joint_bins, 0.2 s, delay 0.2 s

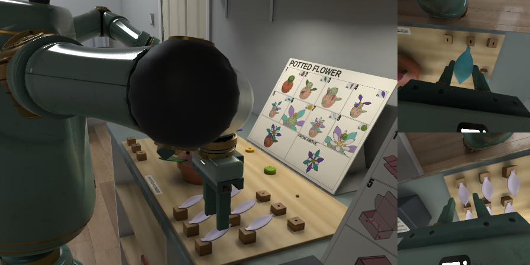R joints 120 72 -125 140 108 -90 93, 338 -289 77, 1 0 -100, -1 100 0, 42. L joints 117 58 -113 139 116 -93 100, 350 221 110, 2 1 -100, 14 99 1, 41. Torso joints 278. Base. Camera 97 -823 434, 34 88 -32, 93 -36 -1

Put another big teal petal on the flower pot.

128 128 128 129 128 128 129 97 123 94 148 111 142 121 71 76 128 128 128 128
